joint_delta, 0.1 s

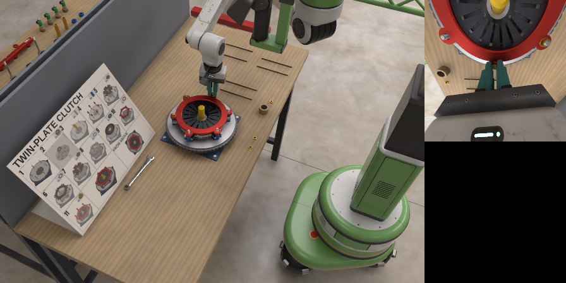R joints 39 95 -115 123 -101 66 -18, 638 93 112, 0 0 -100, 97 24 0, 12. Torso joints 500. Base. Camera 165 1132 1250, 26 -56 -79, -91 -42 0

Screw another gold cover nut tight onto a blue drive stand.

R509476517499490528785488 B500500500
